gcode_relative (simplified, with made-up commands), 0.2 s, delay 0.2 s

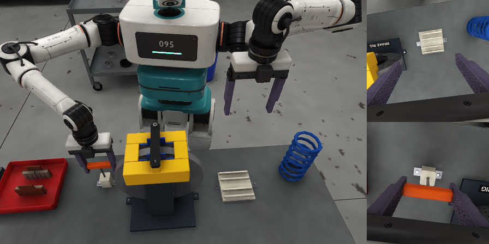R 439 -201 888, 0 0 -100, -20 98 0, 83. L 367 264 1167, 0 0 -100, -20 98 0, 108. Base. Camera 883 148 1641, -68 -9 -73, -12 99 0

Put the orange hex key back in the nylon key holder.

T1 G91 G1 X0.1 Y-0.1 Z-2.2 A0.0 B0.0 C0.0 S73.0
